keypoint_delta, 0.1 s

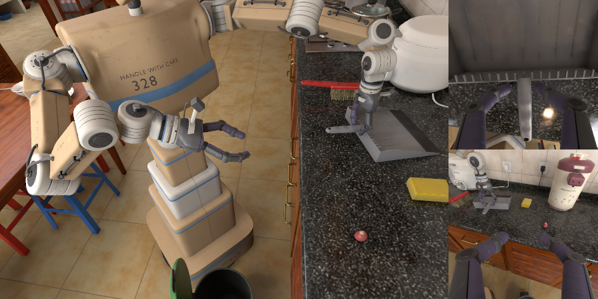R -2 421 451, 90 42 8, 9 0 -100, 46, tips 0 -31 146, 0 31 147. L 395 626 716, 0 100 0, 8 0 -100, 36, tips 0 26 146, 0 -26 147. Camera 1557, -7 69 72, 100 10 0

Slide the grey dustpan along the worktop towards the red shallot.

R500500500499500504500500495t500500500i500500500 L500503500500500510502500491t500495500i500505500
